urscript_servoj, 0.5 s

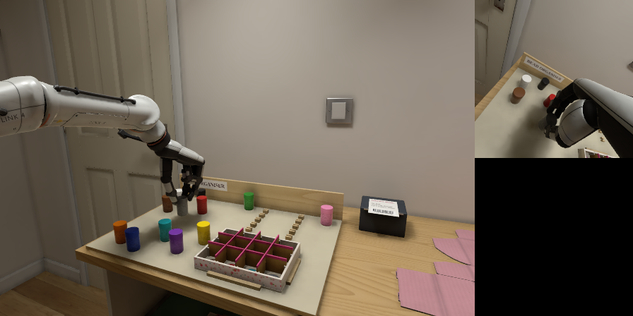R joints -8 3 96 -32 56 13, 657 52 103, 0 0 -100, 97 -23 0, 25, tips 21 43 176, 35 89 178, 9 89 178, -14 58 83, -30 58 75. Torso joints 243. Base. Camera -26 -471 410, 88 42 -22, 43 -90 -2
servoj([-0.1335, 0.0449, 1.6695, -0.5552, 0.9796, 0.2319])
rq_move(208)
set_thumb([0.021, 0.043, 0.176])
set_index([0.035, 0.089, 0.178])
set_middle([0.009, 0.089, 0.178])
set_ring([-0.014, 0.058, 0.083])
set_little([-0.030, 0.058, 0.075])
set_torso([0.243])
set_base([0.000, 0.000, 0.0000])

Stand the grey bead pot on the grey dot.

servoj([0.1720, -0.0734, 1.6918, -0.1173, 1.0467, -0.5666])
rq_move(237)
set_thumb([0.026, 0.077, 0.164])
set_index([0.031, 0.070, 0.172])
set_middle([0.008, 0.074, 0.172])
set_ring([-0.014, 0.061, 0.080])
set_little([-0.030, 0.059, 0.073])
